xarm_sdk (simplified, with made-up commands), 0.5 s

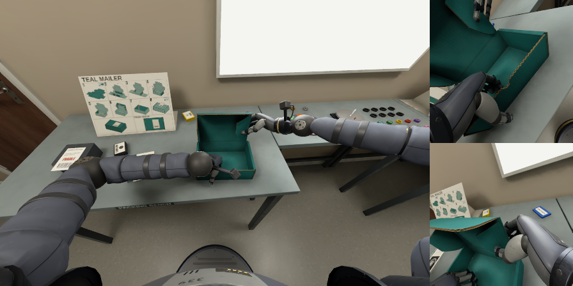R 581 -120 996, -5 82 -56, 100 5 -2, 17, tips 14 30 123, 21 61 124, 4 63 124, -12 59 122, -28 61 109. L 437 -2 870, -5 2 -100, -95 32 6, 63, tips 15 -8 125, 20 -85 126, 5 -86 125, -12 -86 122, -27 -88 109. Base. Head 0 48. Camera 126 -1 1409, 67 0 -74, 0 -100 0
right.set_servo_cartesian([580.8, -120.4, 996.0, -177.7, -55.7, 90.9])
right.set_gripper_position(155)
right.move_thumb(13.6, 29.5, 123.2)
right.move_index(20.8, 60.8, 124.5)
right.move_middle(4.0, 63.2, 124.4)
right.move_ring(-12.3, 59.3, 121.6)
right.move_little(-28.0, 61.4, 109.1)
left.set_servo_cartesian([436.5, -2.4, 869.8, 176.7, -0.1, -108.6])
left.set_gripper_position(560)
left.move_thumb(15.1, -7.6, 124.6)
left.move_index(20.1, -85.4, 125.8)
left.move_middle(4.8, -86.3, 125.5)
left.move_ring(-12.4, -85.8, 121.5)
left.move_little(-27.4, -88.0, 109.3)
base.move(0.0, 0.0, 0.0)
head.move(-0.1, 47.9)

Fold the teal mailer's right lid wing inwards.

right.set_servo_cartesian([585.1, -119.5, 995.8, -178.0, -55.8, 91.2])
right.set_gripper_position(0)
right.move_thumb(15.8, 41.7, 120.5)
right.move_index(20.9, 54.8, 123.5)
right.move_middle(4.0, 59.4, 124.4)
right.move_ring(-12.3, 56.2, 121.6)
right.move_little(-27.5, 58.3, 109.1)
left.set_servo_cartesian([433.4, 0.8, 855.1, 173.8, -0.1, -108.5])
left.set_gripper_position(580)
left.move_thumb(15.2, -7.7, 124.6)
left.move_index(21.1, -83.5, 125.8)
left.move_middle(3.8, -92.3, 127.5)
left.move_ring(-12.4, -85.7, 121.5)
left.move_little(-28.0, -87.7, 108.9)
